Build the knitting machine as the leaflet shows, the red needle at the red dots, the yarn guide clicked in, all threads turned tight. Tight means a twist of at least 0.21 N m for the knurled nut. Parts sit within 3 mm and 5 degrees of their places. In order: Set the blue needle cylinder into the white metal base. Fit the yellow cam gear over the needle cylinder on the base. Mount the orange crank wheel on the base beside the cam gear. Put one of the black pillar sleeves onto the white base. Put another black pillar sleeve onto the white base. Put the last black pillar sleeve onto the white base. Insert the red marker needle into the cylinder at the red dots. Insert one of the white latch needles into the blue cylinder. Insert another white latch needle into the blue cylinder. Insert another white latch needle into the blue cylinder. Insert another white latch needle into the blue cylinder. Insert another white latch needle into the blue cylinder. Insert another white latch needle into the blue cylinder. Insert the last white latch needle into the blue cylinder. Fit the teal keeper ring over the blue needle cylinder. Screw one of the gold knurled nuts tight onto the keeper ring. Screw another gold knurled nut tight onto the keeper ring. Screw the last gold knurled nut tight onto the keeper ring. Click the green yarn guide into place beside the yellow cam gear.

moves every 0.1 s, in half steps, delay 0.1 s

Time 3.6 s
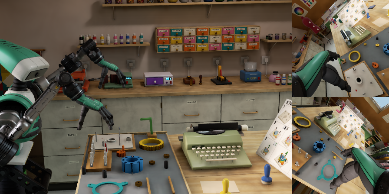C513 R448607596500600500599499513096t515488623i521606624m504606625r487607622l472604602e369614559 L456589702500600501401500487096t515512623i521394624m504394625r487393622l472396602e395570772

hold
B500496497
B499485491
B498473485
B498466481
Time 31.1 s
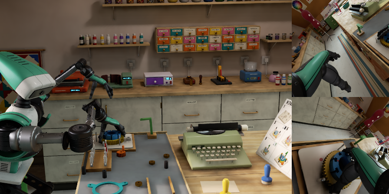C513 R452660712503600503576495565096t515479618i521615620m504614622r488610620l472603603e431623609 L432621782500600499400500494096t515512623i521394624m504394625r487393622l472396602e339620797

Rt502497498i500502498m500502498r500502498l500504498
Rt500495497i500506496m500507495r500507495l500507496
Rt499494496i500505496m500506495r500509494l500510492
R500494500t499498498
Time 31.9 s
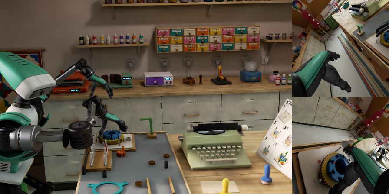C513 R452653712503600503576496565096t515474614i521621615m504621617r487621613l471617592e431620610 L432621782500600499400500494096t515512623i521394624m504394625r487393622l472396602e339620797

R500466500
hold
R500498500
hold
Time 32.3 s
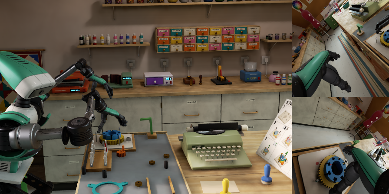C513 R452647712503600503576496565096t515473614i521619615m504621617r487621613l471617592e430617610 L432621782500600499400500494096t515512623i521394624m504394625r487393622l472396602e339619797

hold
Rt500502502i500498502m500499501r500498500
Rt501505504i501494505m501496503r499481504l501492506
Rt501509507i502490508m502491506r500438493l503460514
Rt503511506i502489507m502488507r502427467l506430496
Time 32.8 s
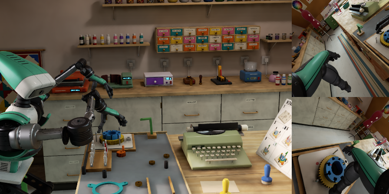C513 R452647712503600503576496565096t515474615i521618616m504620617r487618614l471617593e430616610 L432621782500600499400500494096t515512623i521394624m504394625r487393622l472396602e339619797

Rt500509504m501490505r503449452l507436463
Rt499505502r502482466l506467458
hold
hold
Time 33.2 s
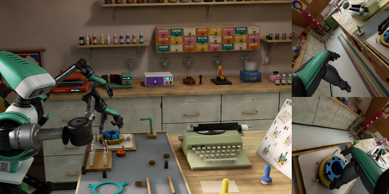C513 R452647712503600503576496565096t516487622i523607624m506607625r489540572l479539569e430617610 L432621782500600499400500494096t515512623i521394624m504394625r487393622l472396602e339619797

R502482494500504500500t500508502i500497501m500496501r500500495l500501495
R505466484500512500500t500512501i500491501m500491500
R512474464500534502500t500512501i500489501m500488500
R519492443500558502500t499511500i500488500m500488500
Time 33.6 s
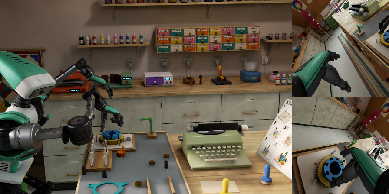C513 R453644711503600503578496562092t516494624i523602625m506602625r490540567l478539560e430615610 L432621782500600499400500494096t515512623i521394624m504394625r487393622l472396602e339619797

R525502431500572502500t500511500i500488500m500488500e497480488
R527506425498576502500t500506500i500489500m500489500
R529506425498578502500t500506500i500495500m500495500
R529508425498578502500t500502500i501500500m501500500e496478496
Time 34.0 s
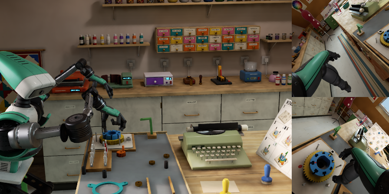C513 R457644697502600502598498518063t515508624i523586625m506586625r490540566l478539560e430611607 L432621782500600499400500494096t515512623i521394624m504394625r487393622l472396602e339620797

R527510425498576502500t500506500i500499500m500498500r500501499l501500499e490450496
R527508423498576502500t500501500i500498500r500501500l501500500e484434493
R525510427500576502500t500503500m500498500e482434499
R523516437500568500500t500499500r500500501e484446507 Le498500500
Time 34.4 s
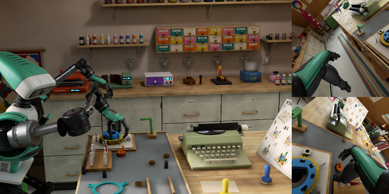C513 R463646681501600501593500463056t515512624i523583625m506583625r490540565l479540559e428603605 L432621782500600499400500494096t515512623i521394624m504394625r487393622l472396602e339620797

R516528459500542500500e488464505
R507538478500518500500t500499500e494484502
R502526492e498494502
hold
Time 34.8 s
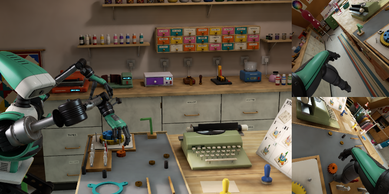C513 R467651671501600501575500434056t515511624i523583625m506583625r490540566l479539559e425595606 L432621782500600499400500494096t515512623i521394624m504394625r487393622l472396602e339620797

hold
hold
R498512500
R498526500500498502500
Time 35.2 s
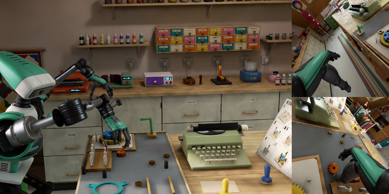C513 R467653671501600501575500434056t515511624i523583625m506583625r490540566l479539560e425595606 L432621782500600499400500494096t515512623i521394624m504394625r487393622l472396602e339620797

R500536500
R500538500
R498538500
R500532500
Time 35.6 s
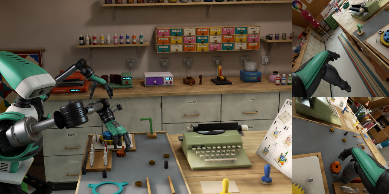C513 R467660671500600501575501434056t515511624i523583625m506583625r490540566l479539560e426598606 L432621782500600499400500494096t515512623i521394624m504394625r487393622l472396602e339620797

R500518500
hold
hold
Rt500502500i500497500m500497500
Rt500508500i500492500m500492500
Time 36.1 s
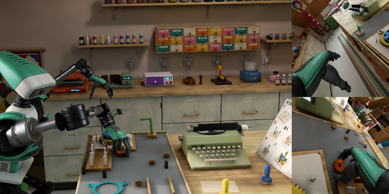C513 R467664671500600501575501434056t515511624i523582625m506583625r490540566l479539560e427600606 L432621782500600499400500494096t515512623i521394624m504394625r487393622l472396602e339620797

Rt500512500i500488500m500488500
Rt500511500i500489500m500489500
Rt500503499i500498499m500498499
Rt500507498i500498499m500498499r500500498l500500498
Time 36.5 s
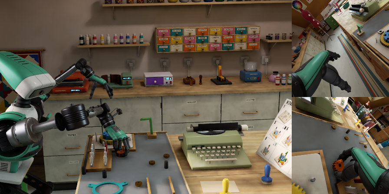C513 R467664671500600501575501434035t515521625i524571626m506571626r490540566l479539560e427600606 L432621782500600499400500494096t515512623i521394624m504394625r487393622l472396602e339620797

Rt501513497i499495499m500495498r500500497
Rr500500497l500500497
Rt501512498i499492499m500493498r500500497
Rr500500497l501501498
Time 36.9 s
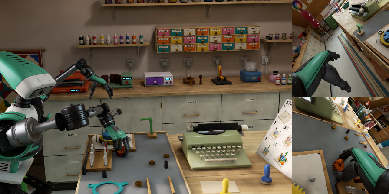C513 R467664671500600501575501434033t515523624i523571625m506571625r490540563l479540557e427600606 L432621782500600499400500494096t515512623i521394624m504394625r487393622l472396602e339620797

Rm500493498r500500497l501501498
Rt501513497r500500497l500501498
hold
R500496500r500501497l500500498
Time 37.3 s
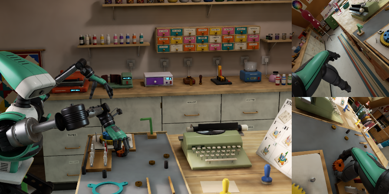C513 R467664671500600501575501434032t515523624i523570625m506570625r490540559l479541554e427600606 L432621782500600499400500494096t515512623i521394624m504394625r487393622l472396602e339620797

R500478500e496482502
R500454500l500501498
R496424502
R492404506500496500500r500501499l500501499e478448499
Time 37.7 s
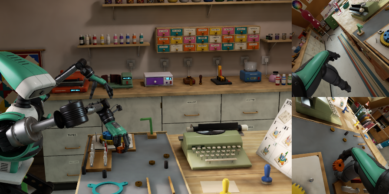C513 R467658672500600501575501434032t515523624i523571625m506570625r490541557l478541552e426597606 L432621782500600499400500494096t515512623i521394624m504394625r487393622l472396602e339620797

R487424511498476500500e474446491
R483458513498452500500e479466473
R485482511500436500500r499502499e486490453
R487490511500428502500e493512440
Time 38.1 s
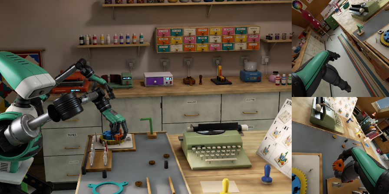C513 R464644674500600500589500454032t515523624i523571625m506570625r490542556l478542551e422588603 L432621782500600499400500494096t515512623i521394624m504394625r487393622l472396602e339620797

R488494509500426502500
R487498511500426500500
R485498513502426500500
R485498513502426502500
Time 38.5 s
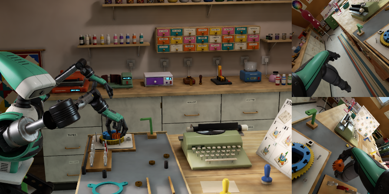C513 R461643676500600500600500508032t515523624i523571625m506570625r490543556l478542551e420592591 L432621782500600499400500494096t515512623i521394624m504394625r487393622l472396602e339620797

R483502513500426502500e492524460
R483504515500424500500
R483502515500424500500
R483502515502426502500
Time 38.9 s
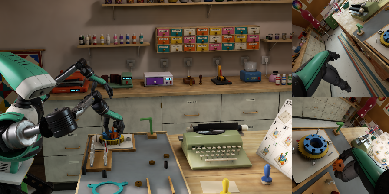C513 R458643679500600499580500560032t515523624i523571625m506570625r490543556l478542551e419598582 L432621782500600499400500494096t515512623i521394624m504394625r487393622l472396602e339620797

R483502515502426502500
R483504515500424502500e510532500
R483502515500424500500e514530511
R483502515500424500500e517532519
